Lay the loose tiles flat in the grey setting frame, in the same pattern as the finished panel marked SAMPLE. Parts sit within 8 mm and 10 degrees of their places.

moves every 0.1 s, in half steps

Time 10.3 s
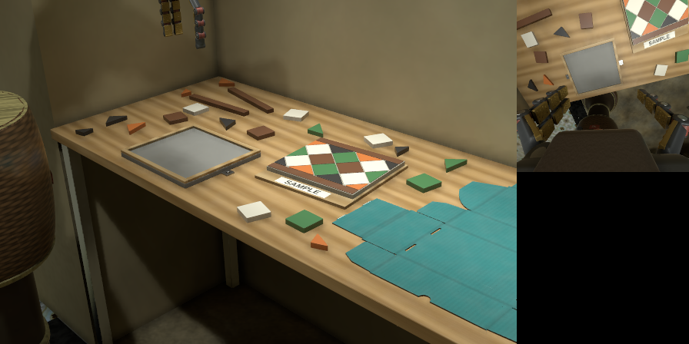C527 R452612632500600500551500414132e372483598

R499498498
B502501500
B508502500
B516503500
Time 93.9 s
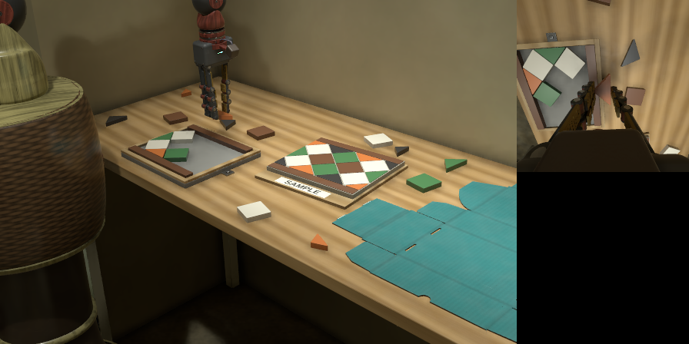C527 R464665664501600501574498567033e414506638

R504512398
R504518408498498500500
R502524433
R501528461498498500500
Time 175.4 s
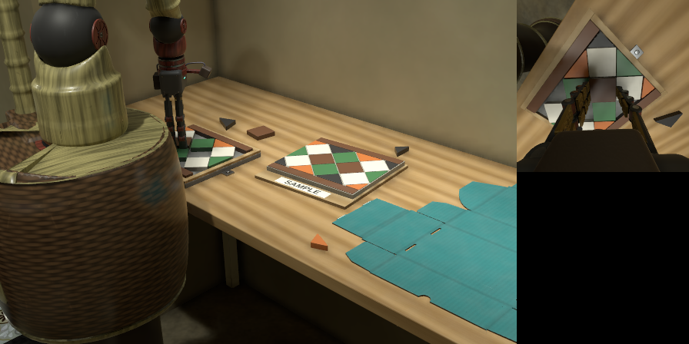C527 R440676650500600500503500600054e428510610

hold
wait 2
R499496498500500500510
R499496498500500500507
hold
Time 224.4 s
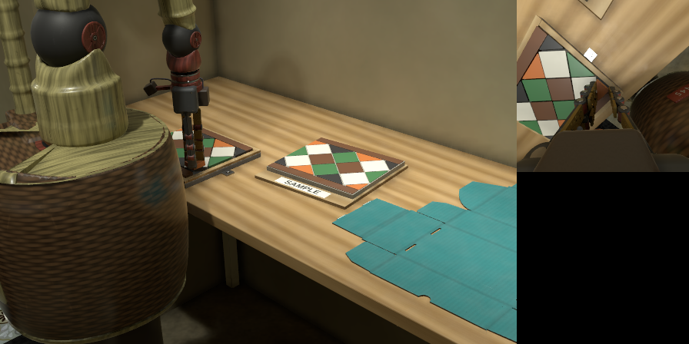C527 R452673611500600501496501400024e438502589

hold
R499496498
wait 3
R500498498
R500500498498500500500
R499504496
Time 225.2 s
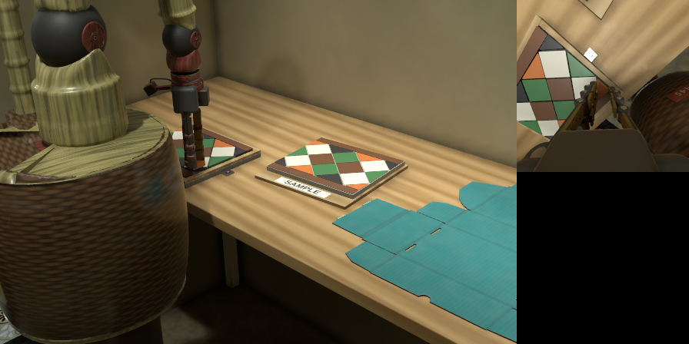C527 R452673611500600500496500400024e438502590

R499504498
R499504498
R500504498
R500504498
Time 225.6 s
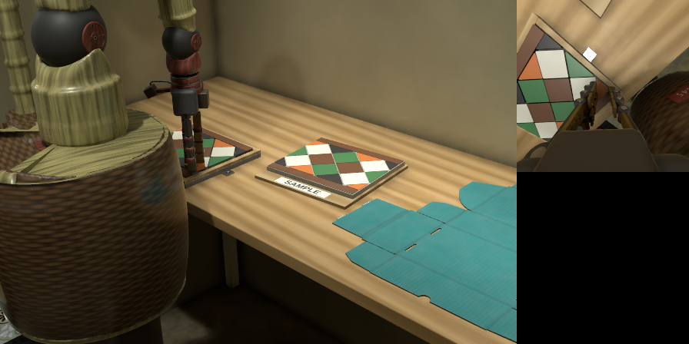C527 R452675611500600500496500400024e439503591

R500504498
R499502498
R499500498
hold
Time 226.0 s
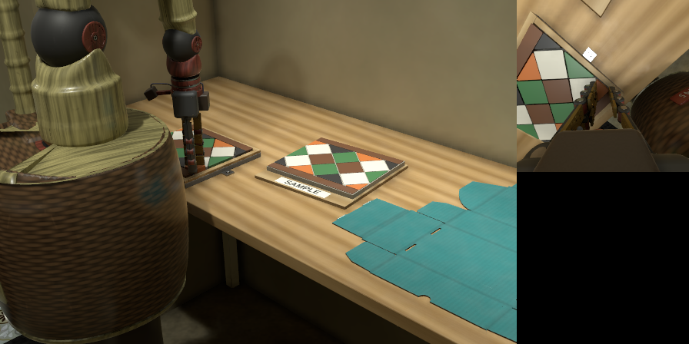C527 R452676611500600500496500400024e440504592

hold
R500496498500500500510
R500496498500500500507
hold
R499498496
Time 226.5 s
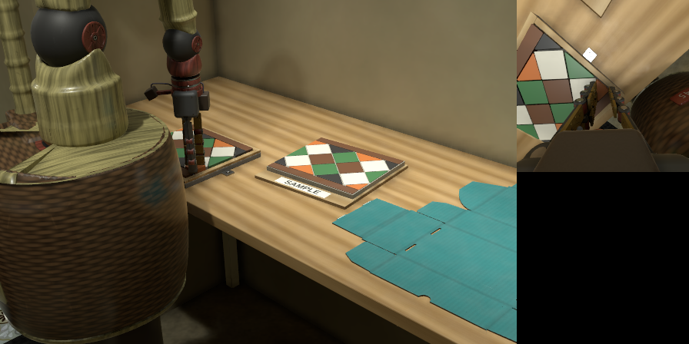C527 R452676612500600499496499400026e440504592

hold
hold
hold
hold
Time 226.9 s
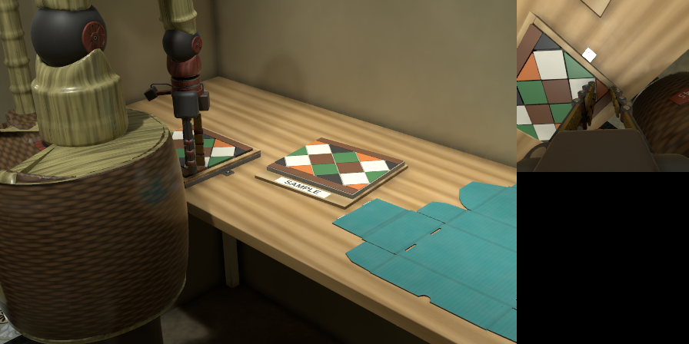C527 R452676611500600499496499400032e440504592

R499488498
R499476498502500500540
R499458498502500500540e481474469
R499442498500500500540e470462454
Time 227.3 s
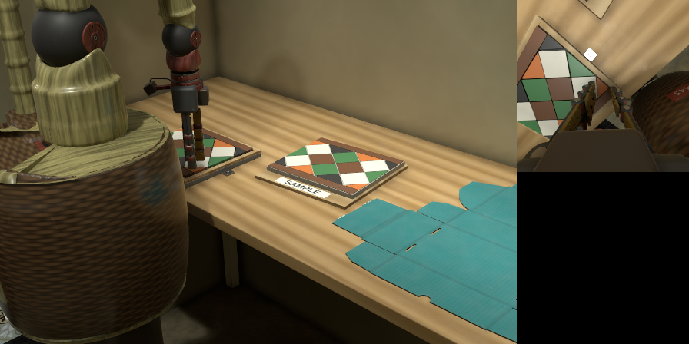C527 R452671611500600500496500400032e437501588

R499422498500500500540
R500408498500500500540
R500402498498500500540
R500404498498500500540
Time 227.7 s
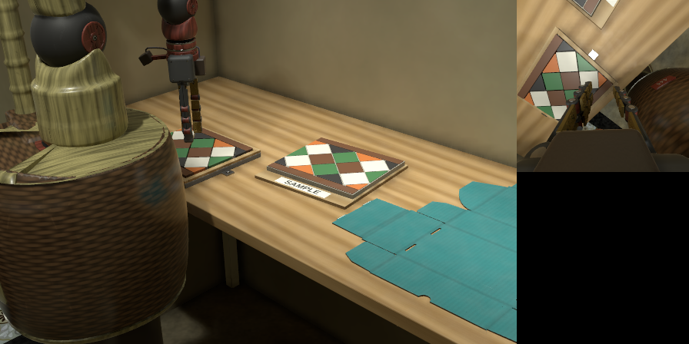C527 R452653611501600500496500400048e428489573

R499418498500500502540
R499438498500500502540
R500462498498500501540
R500480500498500500540
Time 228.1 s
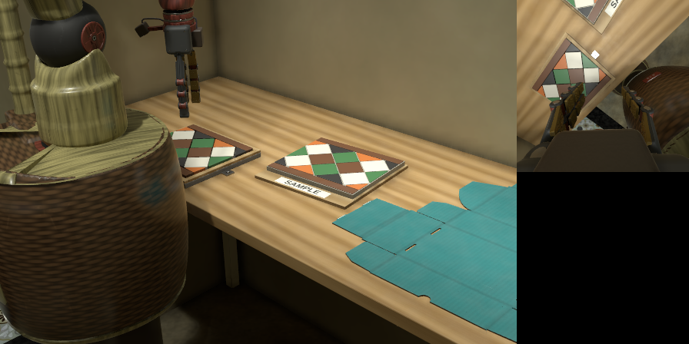C527 R452640611500600500496500400079e421483562

R500490500500500500540
R499494498500500500539
hold
R499498496
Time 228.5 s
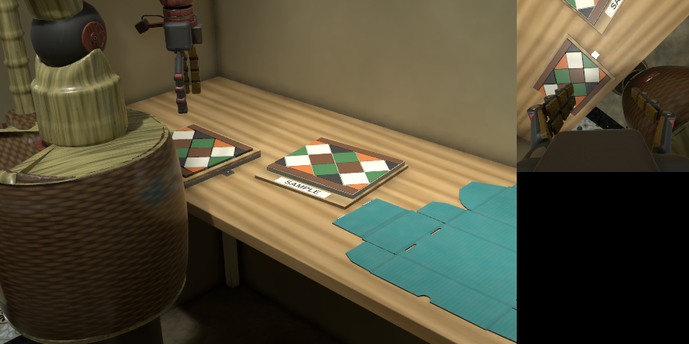C527 R452638612500600500496500400119e420483561

hold
hold
hold
hold
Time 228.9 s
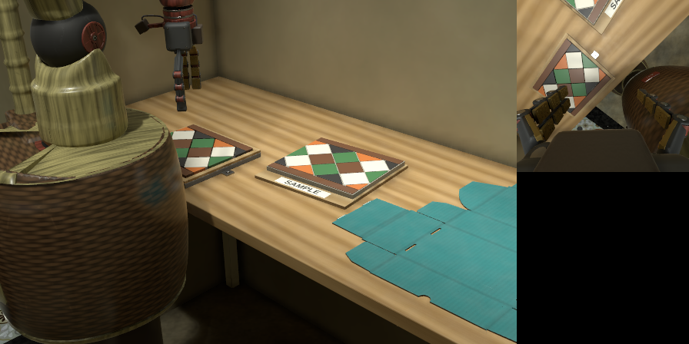C527 R452639611500600500496500400132e420483561

hold
hold
hold
hold
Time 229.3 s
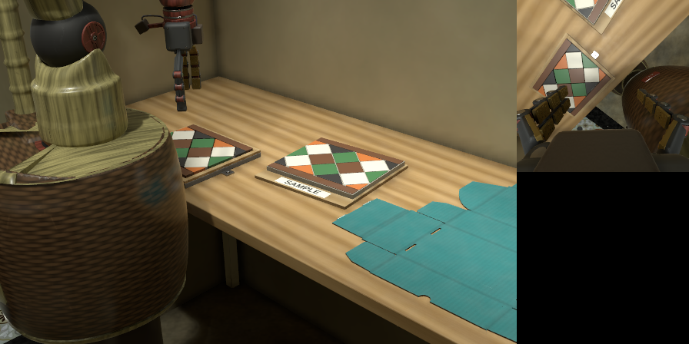C527 R452639611500600500496500400132e420483561

hold
hold
hold
hold
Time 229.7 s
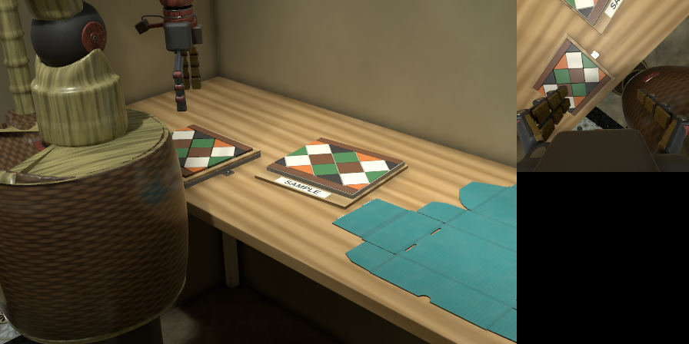C527 R452639611500600500496500400132e420483561

done
